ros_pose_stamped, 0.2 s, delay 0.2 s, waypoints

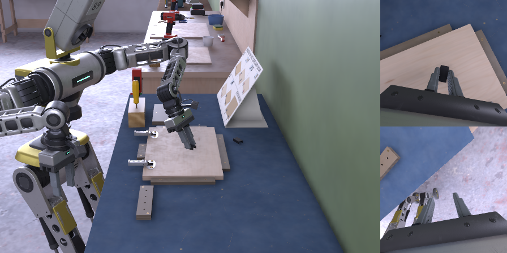R 329 -401 1005, 0 0 -100, -1 -100 0, 45. L 453 153 920, 44 1 -90, -17 -98 -9, 20. Base. Camera 1074 -1235 1647, -37 84 -40, 91 41 1
right_pose: {position: {x: 0.3291, y: -0.4005, z: 1.0055}, orientation: {x: 1.000, y: -0.003, z: 0.000, w: 0.002}}
right_gripper: {position: 0.0451}
left_pose: {position: {x: 0.4531, y: 0.1535, z: 0.9200}, orientation: {x: -0.969, y: 0.091, z: -0.227, w: 0.024}}
left_gripper: {position: 0.0202}
base: {forward: 0.0000, left: 0.0000, turn_left: 0.000}

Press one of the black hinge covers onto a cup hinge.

right_pose: {position: {x: 0.3295, y: -0.4004, z: 1.0052}, orientation: {x: 1.000, y: 0.001, z: 0.000, w: 0.002}}
left_pose: {position: {x: 0.3739, y: 0.1007, z: 0.9207}, orientation: {x: -0.972, y: -0.063, z: -0.219, w: 0.055}}
left_gripper: {position: 0.0005}
